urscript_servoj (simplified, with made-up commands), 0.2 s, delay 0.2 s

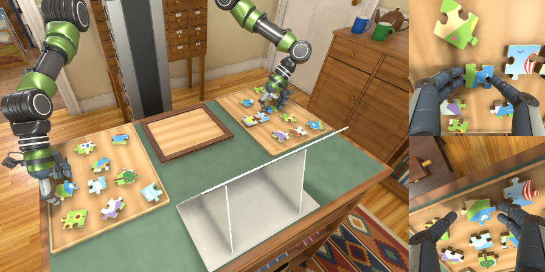R joints 27 14 63 11 -39 163, 541 -445 38, -1 0 -100, -96 27 1, 73, tips 0 -45 146, 12 45 147, -12 45 147. L joints 24 21 50 32 -94 54, 500 352 22, 0 2 -100, -13 -99 -2, 47, tips 0 32 145, 12 -32 147, -12 -32 146. Torso joints 786. Base. Camera 1061 -284 585, -64 36 -68, 48 88 2
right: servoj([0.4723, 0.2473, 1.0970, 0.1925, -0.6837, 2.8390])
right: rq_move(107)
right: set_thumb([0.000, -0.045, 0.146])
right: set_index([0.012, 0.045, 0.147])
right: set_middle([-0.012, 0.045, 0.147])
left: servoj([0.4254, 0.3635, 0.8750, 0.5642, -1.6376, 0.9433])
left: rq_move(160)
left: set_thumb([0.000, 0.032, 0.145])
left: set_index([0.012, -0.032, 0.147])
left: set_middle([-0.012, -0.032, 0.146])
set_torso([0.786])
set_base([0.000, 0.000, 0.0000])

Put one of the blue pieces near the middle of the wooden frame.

right: set_thumb([0.000, -0.046, 0.146])
left: servoj([0.4252, 0.3365, 0.9657, 0.5670, -1.6911, 0.9776])
left: rq_move(191)
left: set_thumb([0.000, 0.028, 0.145])
left: set_index([0.012, -0.027, 0.146])
left: set_middle([-0.012, -0.027, 0.146])
set_base([0.000, 0.000, 0.0004])
